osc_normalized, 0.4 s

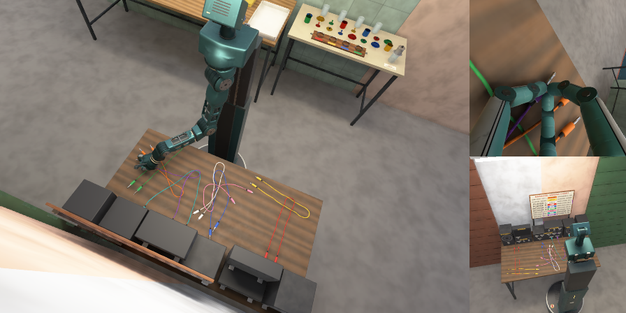R 388 -332 25, -6 -72 -69, -89 -27 36, 4, tips 0 -11 151, 7 4 150, -10 6 152. Base. Camera 831 304 1374, -47 -10 -88, -39 91 11

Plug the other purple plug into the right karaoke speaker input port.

[0.021, -0.015, 0.000, 0.000, 0.000, 0.000, 0.80, 0.000, -0.041, 0.012, 0.043, 0.020, 0.014, -0.038, 0.021, 0.015, 0.000, 0.000, 0.000]
